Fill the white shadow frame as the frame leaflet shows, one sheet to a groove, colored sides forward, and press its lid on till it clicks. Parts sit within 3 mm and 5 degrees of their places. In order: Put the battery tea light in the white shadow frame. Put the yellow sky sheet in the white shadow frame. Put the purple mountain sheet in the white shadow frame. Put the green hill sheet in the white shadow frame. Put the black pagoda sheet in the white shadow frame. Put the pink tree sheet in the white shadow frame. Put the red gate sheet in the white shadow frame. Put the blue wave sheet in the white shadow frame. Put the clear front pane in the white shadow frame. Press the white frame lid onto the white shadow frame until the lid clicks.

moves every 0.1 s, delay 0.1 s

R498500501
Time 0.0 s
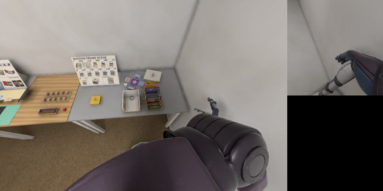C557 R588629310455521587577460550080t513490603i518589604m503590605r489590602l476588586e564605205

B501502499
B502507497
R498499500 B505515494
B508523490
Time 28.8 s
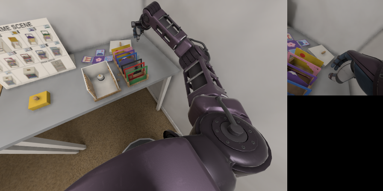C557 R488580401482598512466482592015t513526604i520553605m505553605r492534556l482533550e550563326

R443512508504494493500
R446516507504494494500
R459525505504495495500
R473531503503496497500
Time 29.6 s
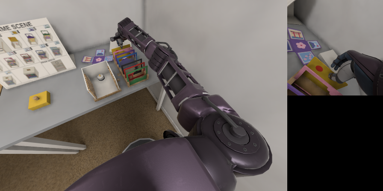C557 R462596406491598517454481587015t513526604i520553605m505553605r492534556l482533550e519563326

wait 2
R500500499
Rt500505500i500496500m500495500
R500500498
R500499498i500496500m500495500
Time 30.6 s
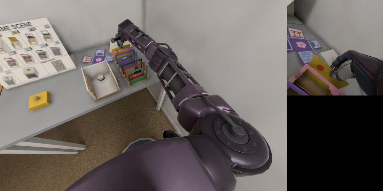C557 R462597406491598517454481587002t513532604i520547605m505546606r492534556l482533550e519564326

Rt500508497i499497498m500496497r500500499
R500498499t503524488i497490494m499489492r500500498l500500498
R500491499t505536476i495483490m498482487r500500497
R499481498t506538473i495481489m497480486l501500498
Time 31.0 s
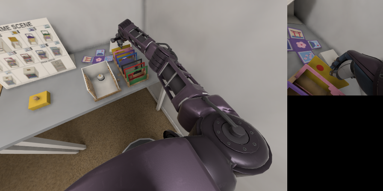C557 R463596406491598517454481587000t513534604i520544605m506544605r492534555l482533549e519563326

R499470498t506536474r500500498l501501498
R500463498i495480489r500500498
R500454499t506535475r499500498l500500498
R499448497r499500498l500500498
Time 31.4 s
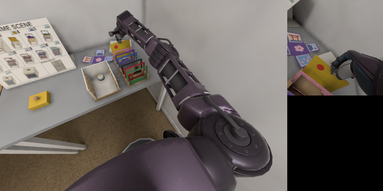C557 R463587406491598517454481587000t513537603i520545605m506544605r492534552l483534547e519559326

R496446491
R492449483500500501500m498479486r500500498l500500498e502473501
R485464470499500501500
R480480458499500501500
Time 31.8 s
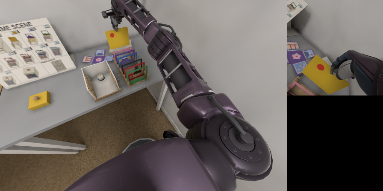C557 R461567403491598517454481587000t513537603i519545605m505544605r491534550l482534545e518548326

R476492450499500502500r500501498l500501499e514508503
R475497447499500502500e514501502
R476499447498500502500e513489501
R475500447498500502500e507481500
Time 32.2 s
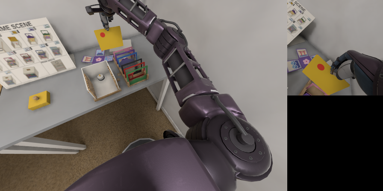C557 R452561386488598516455480587000t513537603i519545605m505544605r492534548l482534543e523548327

R475501447498500502500e501479499
R475501447498500502500e497475497
R475501448498499502500e494471495
R477503450498499502500e491470493
